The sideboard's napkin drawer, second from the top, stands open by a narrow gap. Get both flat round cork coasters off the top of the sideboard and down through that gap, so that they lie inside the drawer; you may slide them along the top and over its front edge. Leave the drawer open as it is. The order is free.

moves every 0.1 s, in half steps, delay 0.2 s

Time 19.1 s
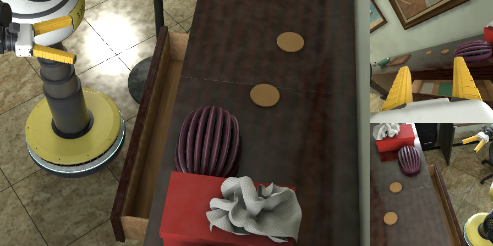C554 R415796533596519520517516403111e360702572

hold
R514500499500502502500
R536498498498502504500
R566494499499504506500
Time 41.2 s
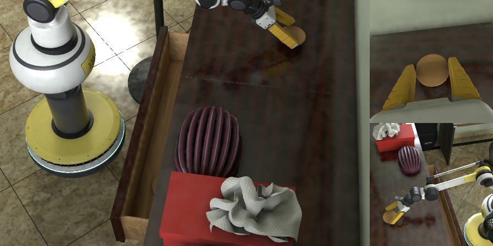C554 R589849590575566500500500400088e435780613

R454492481500502500500
R426486467502506500500
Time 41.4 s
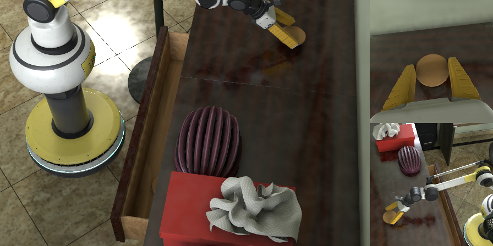C554 R589849589575566500500500400088e435780613

R411486457500508502500
R398486448500510502500
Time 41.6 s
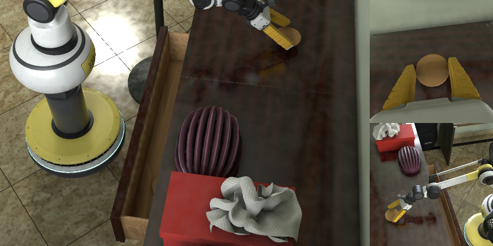C554 R583847587576565499499500400088e432776613

R396486448500510504500
R398490448500512504500
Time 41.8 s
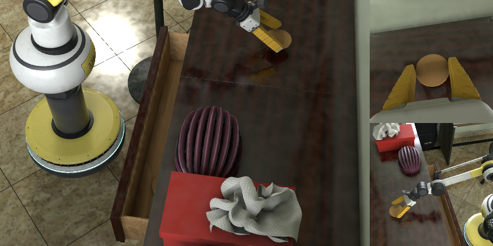C554 R573846582576565497496500400088e425771612

R402492448500512504500
R400492446500512504500
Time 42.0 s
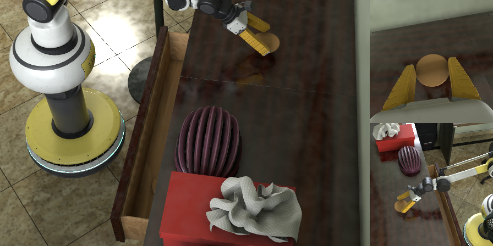C554 R562845577575566494492500400088e417765612

R400492444500512504500
R400494442500514504500
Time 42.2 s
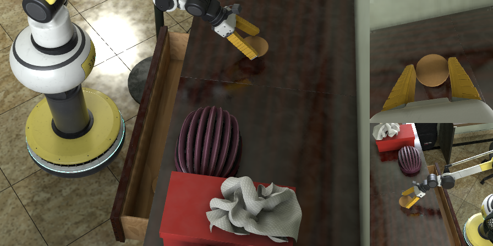C554 R552844571574566491488500401088e411761613

R402496444500516504500
R402498442500516504500
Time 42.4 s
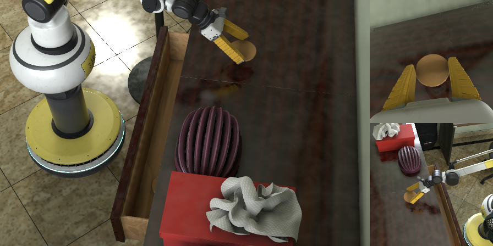C554 R542843565573567488484501401088e403758613

R402498442500516504500
R401498440501516506500
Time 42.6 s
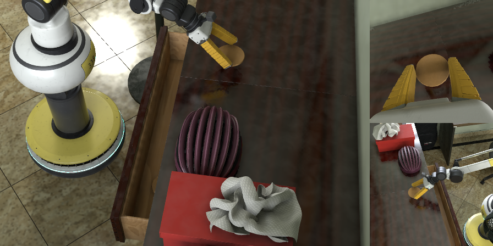C554 R532843560572568484478501402088e397755614

R399498440501518506500
R403500439501520506500
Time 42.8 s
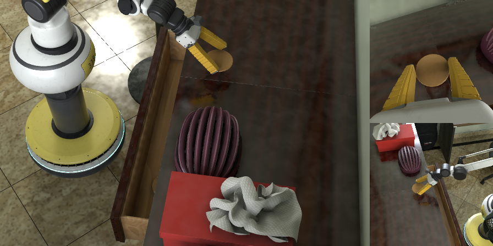C554 R522842554570568481473501404088e391753615

R403502437500520504500
R405504437500520504500
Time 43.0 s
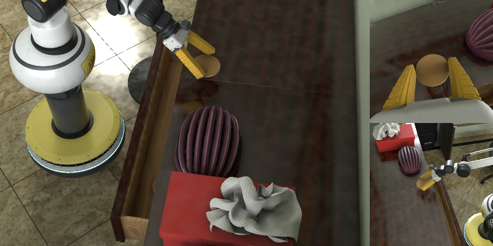C554 R511842547568570477467501406088e386752616

R405506435501520506500
R407510433501522508500
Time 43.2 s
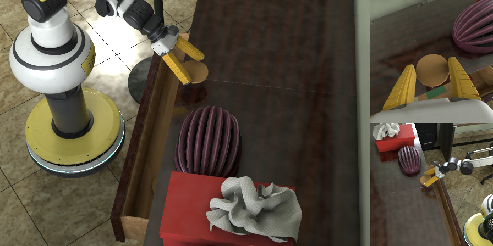C554 R501842541566570473461501408088e381751618

R407514431503522508500
R410520429503522508500
